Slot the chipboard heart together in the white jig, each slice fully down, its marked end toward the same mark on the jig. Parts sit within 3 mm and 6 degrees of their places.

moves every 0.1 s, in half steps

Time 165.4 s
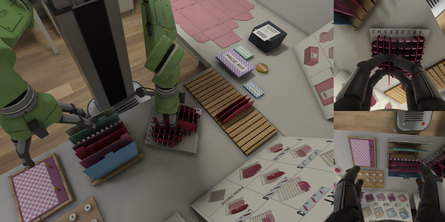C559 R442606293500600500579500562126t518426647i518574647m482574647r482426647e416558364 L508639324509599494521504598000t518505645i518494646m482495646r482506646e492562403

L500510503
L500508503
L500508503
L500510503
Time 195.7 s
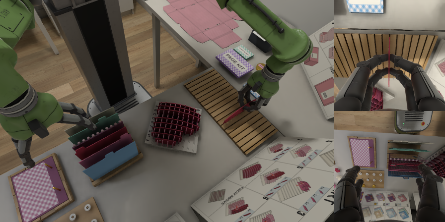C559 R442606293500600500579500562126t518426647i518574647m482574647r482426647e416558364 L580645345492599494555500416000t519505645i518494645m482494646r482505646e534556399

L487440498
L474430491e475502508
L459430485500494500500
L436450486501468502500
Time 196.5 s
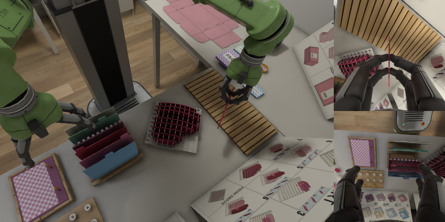C559 R442606293500600500579500562126t518426647i518574647m482574647r482426647e416558364 L556628339497599490592499461000t519505645i518493645m482494646r482505646e515561408

L431496490500420503500
L433498492501420504500
L437498493500420503500
L437498493500420503500
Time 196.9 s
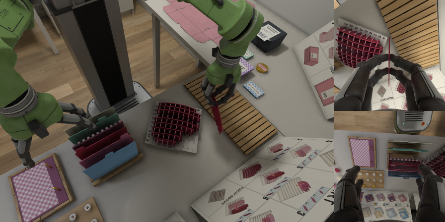C559 R442606293500600500579500562126t518426647i518574647m482574647r482426647e416558364 L543628337502599490598500520000t519505645i518493645m482494646r482505646e506562412

L437500493500422503500
L435502495501422502500
L434502493500420500500
L431502490498420501500
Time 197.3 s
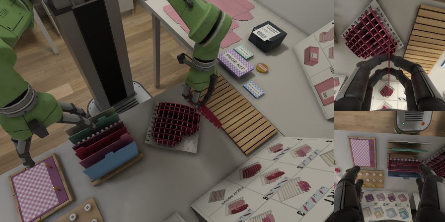C559 R442606293500600500579500562126t518426647i518574647m482574647r482426647e416558364 L529628335507599492570500572000t519505645i518493645m482494646r482505646e499561413

L427504491498422501500
L425504493498428501500
L431504493498440501500
L444504495500460503500
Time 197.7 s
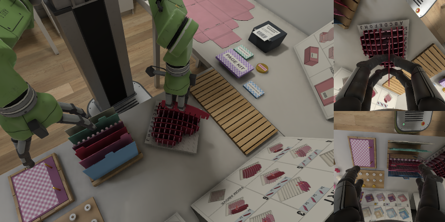C559 R442606293500600500579500562126t518426647i518574647m482574647r482426647e416558364 L513629333510599496528501596000t519505645i518493645m482494646r482505646e493559412

L459506498500476503500
L479506500
L494504500500498500500
L501502502
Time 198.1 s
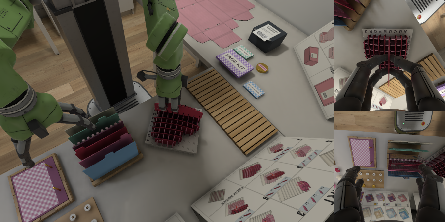C559 R442606293500600500579500562126t518426647i518574647m482574647r482426647e416558364 L509631333510599497521501598000t519505645i518493645m482494646r482505646e492558411

hold
L500500503
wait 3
L501500504498500501500
L504504505
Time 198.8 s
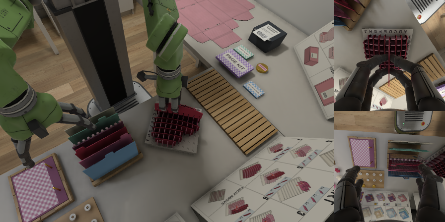C559 R442606293500600500579500562126t518426647i518574647m482574647r482426647e416558364 L509631333510599497521501598000t519505645i518493645m482494646r482505646e492559411

L504506505498502501500t500471480i500543465
L501508504
L500510503
L500510503
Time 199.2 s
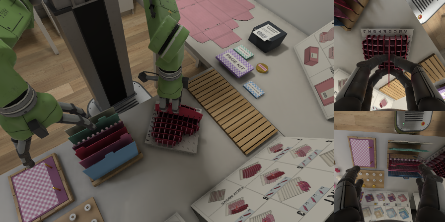C559 R442606293500600500579500562126t518426647i518574647m482574647r482426647e416558364 L510633333509600496522502597000t519505645i518494645m482494646r482505646e492559411

L500508503
L500510503
L500510503
L500510503
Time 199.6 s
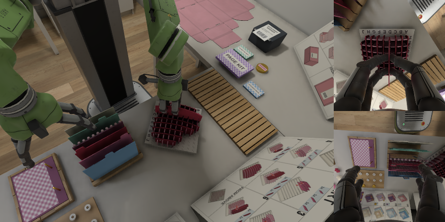C559 R442606293500600500579500562126t518426647i518574647m482574647r482426647e416558364 L510635333509600496522502598000t519505645i518494645m482494646r482505646e492560411

L500508503
L500510503
L500510503
L500510503
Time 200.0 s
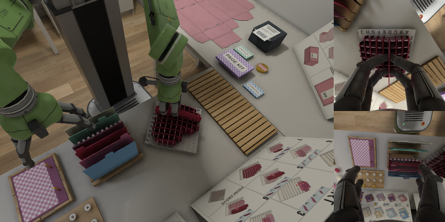C559 R442606293500600500579500562126t518426647i518574647m482574647r482426647e416558364 L510638333509600496522502598000t519505645i518494645m482494646r482505646e492561411

L501510502
L501510502
L500508503
L500508503
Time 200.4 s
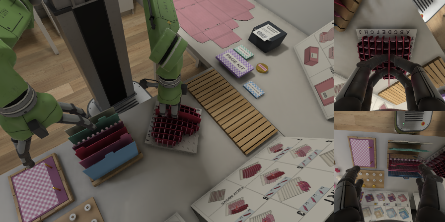C559 R442606293500600500579500562126t518426647i518574647m482574647r482426647e416558364 L510640333509600496522502598000t519505645i518494645m482494646r482505646e492562410

L498510501
L498510501
L500510503
L500510503
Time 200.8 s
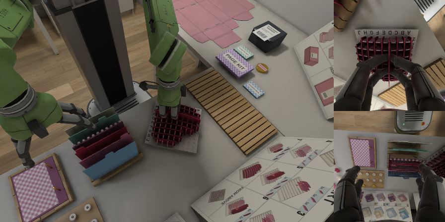C559 R442606293500600500579500562126t518426647i518574647m482574647r482426647e416558364 L510643333509600496522502598000t519505645i518494645m482494646r482505646e492563410

L500510503
L500510503
L500508503
hold
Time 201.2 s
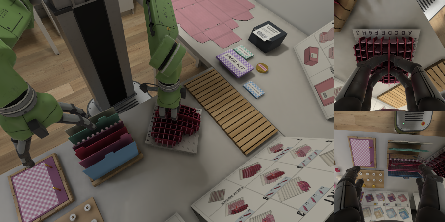C559 R442606293500600500579500562126t518426647i518574647m482574647r482426647e416558364 L510645333509599496522502598000t519505645i518494645m482494646r482505646e492563410

L500500503498500501500
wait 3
L500498503500500500500t500484491i500525485m500525485r500476486
Lt500499500i500501500m500501500r500499500
L498496501t500501500i500499500m500499500r500501500
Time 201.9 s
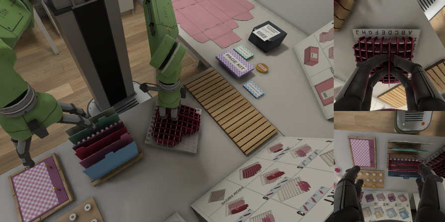C559 R442606293500600500579500562126t518426647i518574647m482574647r482426647e416558364 L510645333509599495522503598000t519506646i518493646m482494646r482506646e492563410

Lt500501500i500499500m500499500r500501500
L500496503t500501499i500499499m500499499r500501499
L500494503t500502499i500498499m500498499r500502499
L500492503t500506500i500494500m500494500r500506500
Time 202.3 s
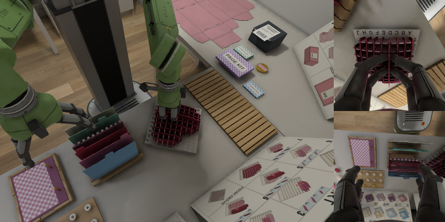C559 R442606293500600500579500562126t518426647i518574647m482574647r482426647e416558364 L510644333509599495522503598001t519508646i518490646m482491646r482509646e492563410

L500490503t500506500m500494500r500507500
L500486503t500505501i500496501r500505501
L500480503
L501470504
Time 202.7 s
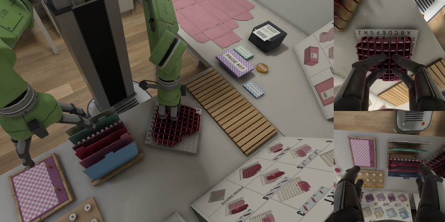C559 R442606293500600500579500562126t518426647i518574647m482574647r482426647e416558364 L510641333509599495522503598013t519514646i518485646m482485646r482515646e492562411

L501462507t500504500i500497500m500497500r500503500
L500452516t500509500i500491500m500491500r500509500
L501446526t500514500i500486500m500486500r500514500
L503448537t500512500i500487500r500513500
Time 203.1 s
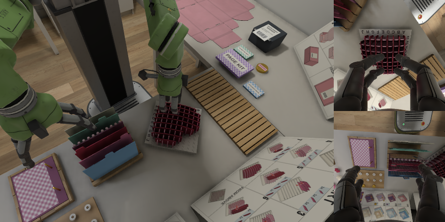C559 R442606292500600500579500562126t518426647i518574647m482574647r482426647e416558364 L510631336509599495522503597028t519523647i518478647m482479646r482522647e492559415

L502454546m500492500r500508500e497494539
L501464544e496500538
L500474540i500499500e496502532
L500484531e498504523
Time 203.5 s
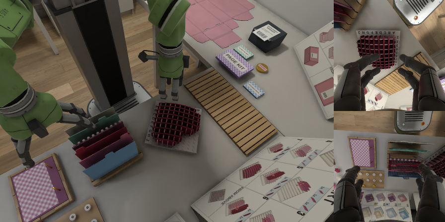C559 R442606293500600500579500562126t518426647i518574647m482574647r482426647e416558364 L510623344509599494522504597043t519530647i518470647m482471646r482529647e490559424

L501490520e499506514
L501494510e500504503
Le502500499
hold
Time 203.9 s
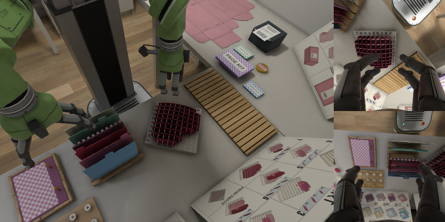C559 R442606293500600500579500562126t518426647i518574647m482574647r482426647e416558364 L510622347509599495522503598043t519530647i518470647m482471646r482529647e490560426

hold
hold
hold
hold
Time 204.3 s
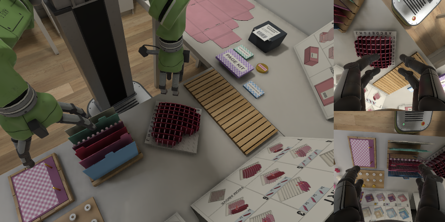C559 R442606293500600500579500562126t518426647i518574647m482574647r482426647e416558364 L510622347509599495522503598043t519530647i518470647m482471646r482529647e490560426

hold
hold
hold
hold
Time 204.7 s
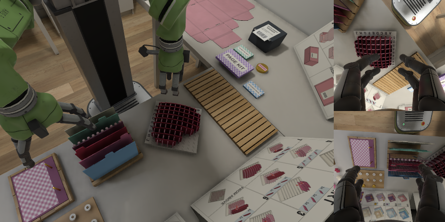C559 R442606293500600500579500562126t518426647i518574647m482574647r482426647e416558364 L510622347509600495522503598043t519530647i518470647m482471646r482529647e490560426

done
